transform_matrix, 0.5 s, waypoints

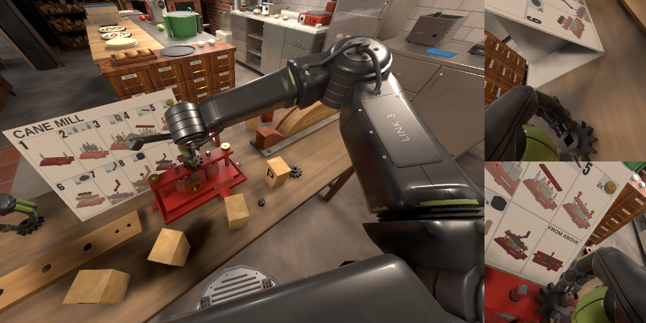R 462 59 946, 2 2 -100, 99 15 2, 20, tips 14 28 124, 23 63 125, 5 63 125, -10 43 56, -22 42 51. L 427 583 827, 0 2 -100, -60 80 2, 21, tips 16 -28 124, 23 -65 124, 6 -63 125, -10 -43 56, -22 -41 51. Base. Camera 98 -15 1318, 64 -15 -76, -23 -97 0
right matrix: -0.151 0.988 0.016 0.462 0.988 0.150 0.022 0.059 0.019 0.020 -1.000 0.946; gripper: 0.020; thumb: 0.014 0.028 0.124; index: 0.023 0.063 0.125; middle: 0.005 0.063 0.125; ring: -0.010 0.043 0.056; little: -0.022 0.042 0.051
left matrix: -0.800 -0.600 0.000 0.427 -0.600 0.800 0.020 0.583 -0.012 0.016 -1.000 0.827; gripper: 0.021; thumb: 0.016 -0.028 0.124; index: 0.023 -0.065 0.124; middle: 0.006 -0.063 0.125; ring: -0.010 -0.043 0.056; little: -0.022 -0.041 0.051
base: 0.000 0.000 0.000

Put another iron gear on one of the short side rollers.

right matrix: -0.151 0.988 0.016 0.461 0.988 0.151 0.021 0.059 0.019 0.019 -1.000 0.944; gripper: 0.042; thumb: 0.015 0.014 0.124; index: 0.023 0.078 0.125; middle: 0.005 0.077 0.125; ring: -0.010 0.041 0.060; little: -0.022 0.041 0.053
left matrix: -0.800 -0.600 0.000 0.427 -0.600 0.800 0.020 0.583 -0.012 0.016 -1.000 0.826; gripper: 0.006; thumb: 0.015 -0.041 0.121; index: 0.022 -0.063 0.124; middle: 0.006 -0.052 0.121; ring: -0.010 -0.043 0.055; little: -0.021 -0.041 0.051
